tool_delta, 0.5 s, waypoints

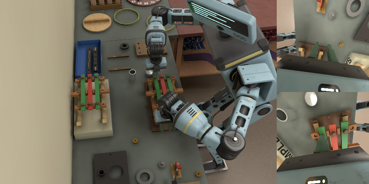R 76 1348 1230, 0 100 0, 99 0 12, 0. L 111 1292 837, 0 100 0, -99 0 -11, 28. Base. Camera 1459, -1 77 64, 100 2 0

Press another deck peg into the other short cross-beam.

R580526476500500500525 L500500499500500500500 B500500500
